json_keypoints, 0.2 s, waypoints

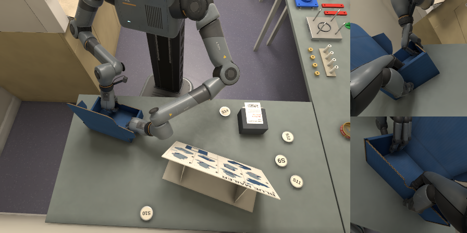R 422 -101 18, -18 -2 -98, 97 14 -18, 0, tips 17 38 123, 24 53 123, 6 50 123, -13 47 120. L 504 49 34, -1 -31 -95, 2 95 -31, 4, tips 16 -38 122, 25 -59 124, 6 -60 123, -14 -61 120. Base. Camera 813 360 1020, -39 -13 -91, -30 95 -1
{"right": {"points": [443.0, -97.9, 135.9, 411.8, -102.0, 19.7, 431.3, -99.3, 16.1], "thumb": [17.0, 37.6, 123.0], "index": [24.0, 52.6, 122.7], "middle": [5.6, 50.2, 123.3], "ring": [-12.6, 46.9, 119.7]}, "left": {"points": [505.6, 86.7, 147.8, 504.4, 60.7, 30.0, 503.9, 37.8, 37.5], "thumb": [15.9, -38.3, 121.8], "index": [24.6, -58.5, 123.8], "middle": [5.6, -59.5, 123.3], "ring": [-13.9, -61.4, 120.4]}, "base": [0.0, 0.0, 0.000]}

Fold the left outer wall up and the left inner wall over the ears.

{"right": {"points": [440.5, -97.3, 137.5, 407.0, -102.5, 21.9, 426.8, -99.6, 17.9], "thumb": [16.6, 37.1, 123.0], "index": [24.0, 52.8, 122.8], "middle": [5.6, 50.3, 123.5], "ring": [-12.6, 47.0, 119.8]}, "left": {"points": [505.7, 70.4, 150.0, 504.9, 56.7, 30.4, 504.4, 37.1, 34.3], "thumb": [19.9, -60.4, 112.5], "index": [23.6, -44.7, 118.2], "middle": [5.6, -51.7, 119.8], "ring": [-13.9, -58.7, 119.5]}}
